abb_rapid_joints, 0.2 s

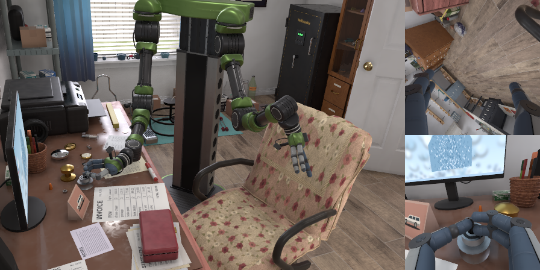R joints -24 25 58 84 23 11, 782 -97 59, 77 -64 -9, -64 -77 0, 0, tips 0 -9 129, 12 7 130, -12 7 130. L joints 41 39 88 -27 -109 -45, 574 709 196, 55 48 -68, -82 19 -54, 126, tips 0 75 145, 12 -74 147, -12 -74 147. Torso joints 521. Camera 1788 780 882, -84 -32 -44, -39 92 6
T_ROB_R: MoveAbsJ [-23.6,24.8,58.5,83.9,23.3,11.4], vmax, fine, tool0;
T_ROB_R: g_MoveTo 0.0;
T_ROB_R: Set_thumb [0.0,-9.4,129.3];
T_ROB_R: Set_index [11.5,7.5,130.3];
T_ROB_R: Set_middle [-11.5,7.3,129.7];
T_ROB_L: MoveAbsJ [40.8,38.7,88.0,-27.4,-109.1,-45.1], vmax, fine, tool0;
T_ROB_L: g_MoveTo 126.1;
T_ROB_L: Set_thumb [0.0,75.2,145.4];
T_ROB_L: Set_index [11.5,-74.1,146.5];
T_ROB_L: Set_middle [-11.5,-74.1,146.5];
Set_torso [521.1];

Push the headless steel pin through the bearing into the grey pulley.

T_ROB_R: g_MoveTo 12.1;
T_ROB_R: Set_thumb [0.0,-17.0,129.3];
T_ROB_R: Set_index [11.5,15.6,130.3];
T_ROB_R: Set_middle [-11.5,15.5,129.7];
